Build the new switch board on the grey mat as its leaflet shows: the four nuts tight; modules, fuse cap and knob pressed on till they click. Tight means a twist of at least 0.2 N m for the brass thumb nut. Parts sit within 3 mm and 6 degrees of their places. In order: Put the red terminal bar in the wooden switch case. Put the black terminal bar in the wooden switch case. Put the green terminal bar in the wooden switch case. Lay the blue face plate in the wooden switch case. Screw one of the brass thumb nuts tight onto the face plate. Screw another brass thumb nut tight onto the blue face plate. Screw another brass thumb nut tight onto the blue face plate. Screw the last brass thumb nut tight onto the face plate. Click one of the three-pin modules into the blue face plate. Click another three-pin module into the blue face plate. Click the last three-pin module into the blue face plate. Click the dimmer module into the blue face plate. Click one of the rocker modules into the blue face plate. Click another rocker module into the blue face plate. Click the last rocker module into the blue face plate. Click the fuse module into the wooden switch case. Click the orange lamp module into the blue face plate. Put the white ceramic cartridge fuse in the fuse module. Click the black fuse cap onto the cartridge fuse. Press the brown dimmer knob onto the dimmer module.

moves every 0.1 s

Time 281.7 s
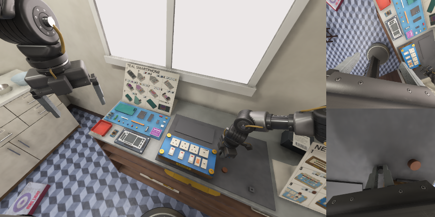C548 R582678329500600500496500400015e622570303 L439567313500600500590500544110e383488285

R499467500
R497455498e506470501
R488449493
R477454487
R461469478
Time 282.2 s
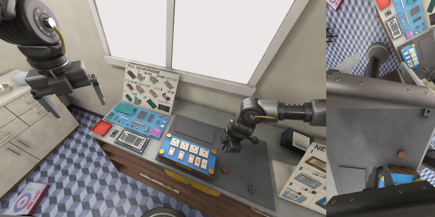C548 R577658327500600501495501400015e625558304 L439568313500600500590500544110e383488285

R448483472
R442494469e458503528
R445499471e455506527
R458505477e461510520
R471510484e472511513
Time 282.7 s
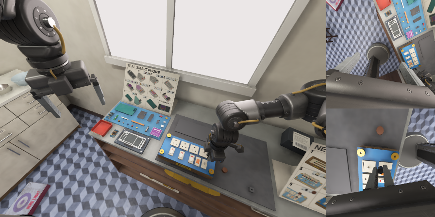C548 R553654313501600500496500400015e608559315 L439568313500600500590500544110e384488285

R486515492e485515505
R496516497e494512501
R500511499e500509499
hold
R500500500
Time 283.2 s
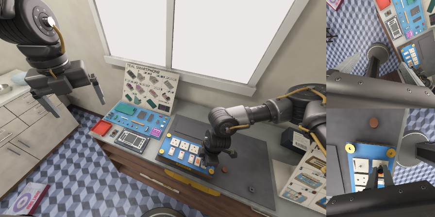C548 R549659311500600500495500400015e603564316 L439567313500600500590500544110e383488285

hold
hold
R503501500
R505501499
R504502499
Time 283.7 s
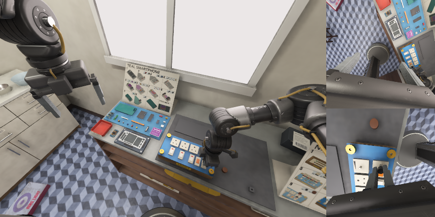C548 R550660311500600500496500400015e604564316 L439567313500600500590500544110e383488285

R502502499
R501504500
R500505500
hold
hold
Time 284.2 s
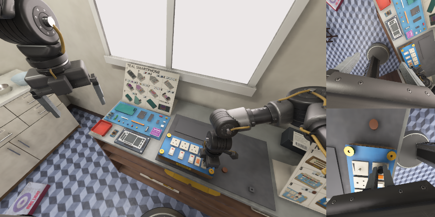C548 R551662311500600500496500400015e605565315 L439567313500600500590500544110e383488285

hold
R500502500
R500504500
R500506500
R500506500
R500506500
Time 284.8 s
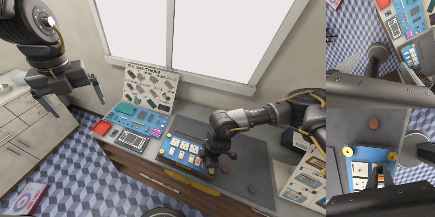C548 R551663311500600500496500400015e605567315 L439567313500600500590500544110e383488285

R500505500
R500505500
hold
hold
hold
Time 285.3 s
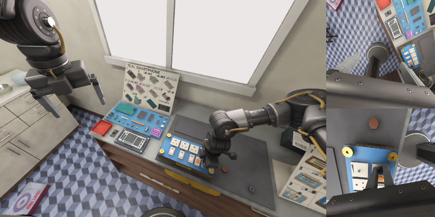C548 R551664312500600500496500400015e605567315 L439567313500600500590500544110e383488285

R500502500
R500499500
hold
hold
hold
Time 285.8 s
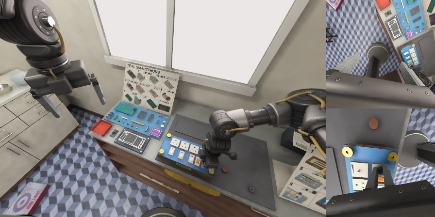C548 R551664311500600500496500400015e605567315 L439567313500600500590500544110e383488285

R500499500500500500515
R500499500500500500510
hold
hold
hold
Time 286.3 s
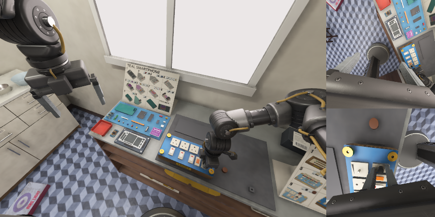C548 R551663311500600500496500400025e605567315 L439567313500600500590500544110e383488285

R500501499
hold
hold
hold
R500493500
R501485500
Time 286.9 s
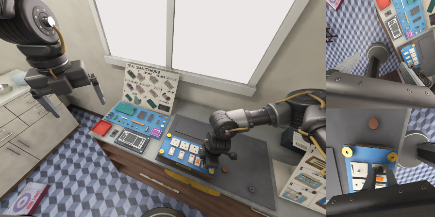C548 R551663311500600500496500400025e605567315 L439567313500600500590500544110e383488285

R506475500
R512472499500500500515
R524482497500499500500
R535499496500498500500
R546518494500498500500e539507473
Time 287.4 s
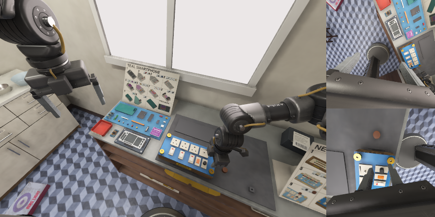C548 R560654310500600500497500400040e615560311 L439567313500600500590500544110e384488285

R551530494500498500500e542512468
R547531494500498500500e537514468
R538527495500498500500
R522521497
R510517498
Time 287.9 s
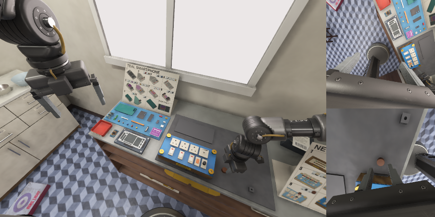C548 R579668308500600500500500400040e630566298 L439567313500600500590500544110e383488285

R502509500
hold
hold
R500500500
hold
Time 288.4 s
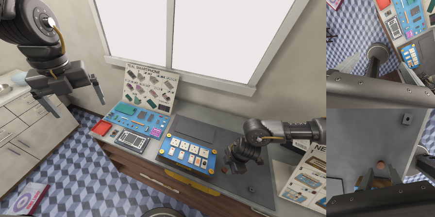C548 R580670308500600500500500400040e630568297 L439568313500600500590500544110e383488285

R499502500
R499506500500499500500
R500512500
R500516499
R500517499
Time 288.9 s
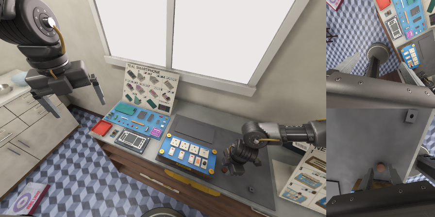C548 R580675308500600500501500400040e629571297 L439568313500600500590500544110e383488285

R500514500
R500510500
hold
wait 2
R500500500500500500477
hold
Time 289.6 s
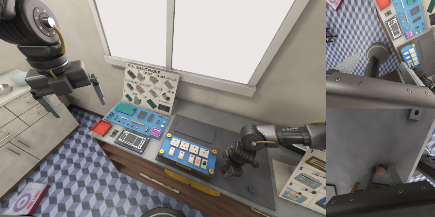C548 R580679308500600500501500400040e629574297 L439568313500600500590500544110e383488285

hold
hold
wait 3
R500499499500500500490
hold
hold
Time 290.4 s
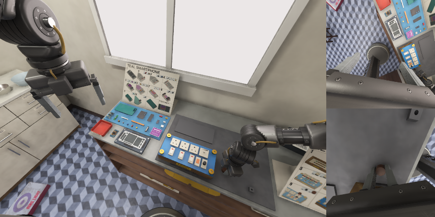C548 R580678308500600500501500400025e629573297 L439568313500600500590500544110e383488285

R500500500
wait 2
R500493500
R499483501
R493467505
R485457510e492472515
R470456520e476469528
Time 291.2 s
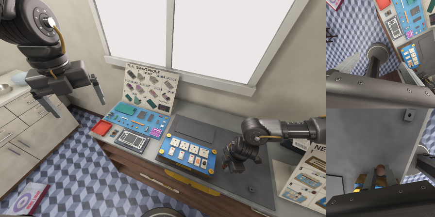C548 R577667310500600501501501400025e628567299 L439567313500600500590500544110e383488285

R457463529
R449472534
R450481533
R460492526
R474501517
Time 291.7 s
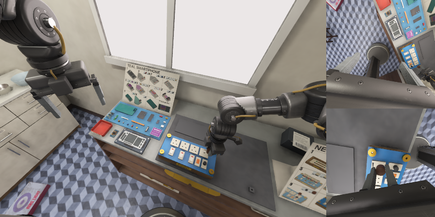C548 R556655324500600500501500400025e609559314 L439568313500600500590500544110e384488285

R488510508
R497514503
R500512500
hold
hold
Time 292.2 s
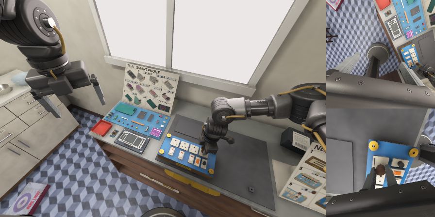C548 R552660326500600500501500400025e604563316 L439568313500600500590500544110e383488285

hold
hold
R504500500
R506501500
R505502500
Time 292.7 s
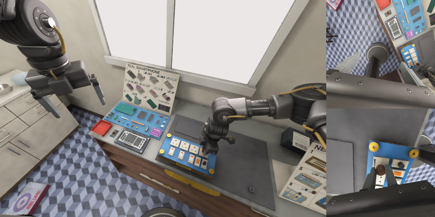C548 R553660326500600500501500400025e606563315 L439568313500600500590500544110e383488285

R502503500
R500504500
R500505500
hold
hold
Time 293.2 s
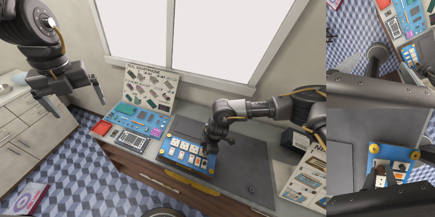C548 R554662326500600500501500400025e606564315 L439568313500600500590500544110e383488285

hold
R500502500
R500503500
R499505500
R499506500
R500506500
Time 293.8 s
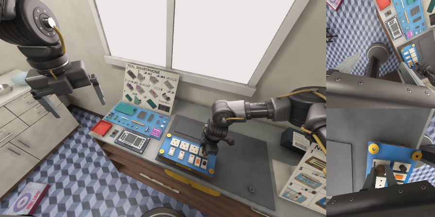C548 R554664326500600500501500400025e605565315 L439568313500600500590500544110e383488285

R500504500
hold
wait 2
R500500500
R500499500
R500498500
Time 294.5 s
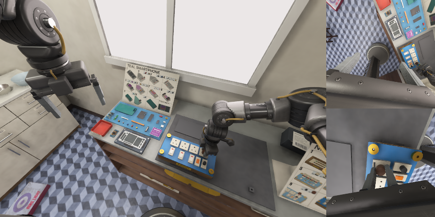C548 R554664326500600500501500400025e606566315 L439568313500600500590500544110e383488285

hold
hold
R500499500500500500514
R500499500500500500510
hold
hold
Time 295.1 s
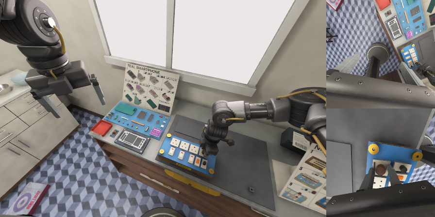C548 R554664326500600500501500400035e606565315 L439568313500600500590500544110e383488285

hold
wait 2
R500493500
R499483500500501500500e501485502
R497465500500503500500
R493453498500507500540
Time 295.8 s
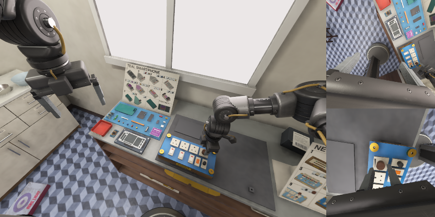C548 R553658326500600500499500400035e606560315 L439568313500600500590500544110e383488285

R482449498500517500540e487457509 Le501500500
R472456496500527499540e475460512 Le501500500
R465468496500534499540e466466514
R466480496499533500540e466476511
R474489497499526500540
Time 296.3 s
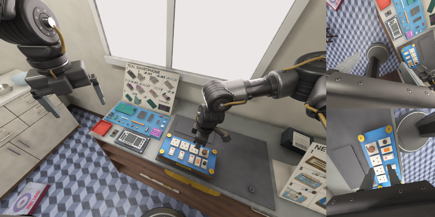C548 R541639324500600501458501409035e595543320 L439568313500600500590500544110e384488285

R484493498499517500540
R493497499500508500540
R498499500500503500540
R500500500500500500535
hold
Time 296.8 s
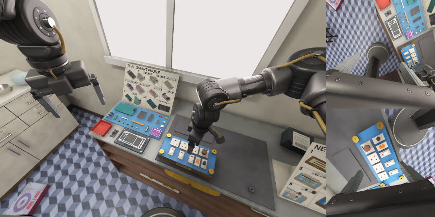C548 R536637324501600500444500417108e590542321 L439568313500600500590500544110e383488285

hold
hold
hold
hold
hold
hold
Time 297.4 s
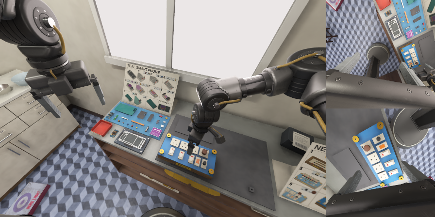C548 R536637324501600500444500417110e590542321 L439568313500600500590500544110e383488285

hold
hold
hold
hold
hold
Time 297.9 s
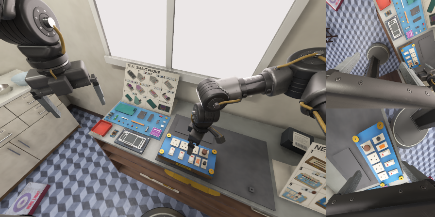C548 R536637324501600500444500417110e590542321 L439568313500600500590500544110e383488285

done
